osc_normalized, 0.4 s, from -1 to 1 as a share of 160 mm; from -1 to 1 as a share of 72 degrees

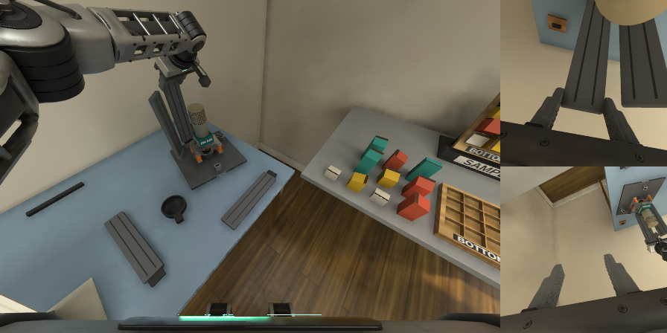R 537 -407 533, 53 46 -71, -65 76 1, 59. L 685 262 290, 40 58 -71, -80 60 4, 57. Base. Head 0 50. Camera 117 0 536, 64 0 -77, 0 -100 0

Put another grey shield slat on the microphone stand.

[0.000, 0.000, 0.000, 0.000, 0.000, 0.000, -0.07, -0.019, 0.017, -0.041, -0.008, -0.008, 0.000, 0.11, 0.000, 0.000, 0.000, 0.000, 0.000]
